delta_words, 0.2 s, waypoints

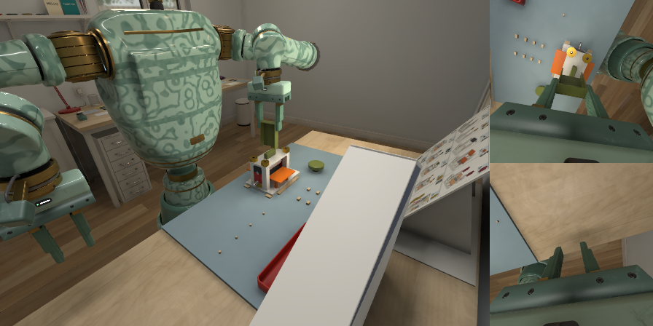R -307 291 270, 0 100 0, -73 0 -69, 34. L 56 236 642, 0 100 -1, -82 1 57, 49. Base. Camera 450, -3 49 87, 100 7 0

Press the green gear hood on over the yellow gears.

R right 0 tipaway 0 L right 34 up 1 away 39 tipaway 1 cw 4 close 10 B500500500
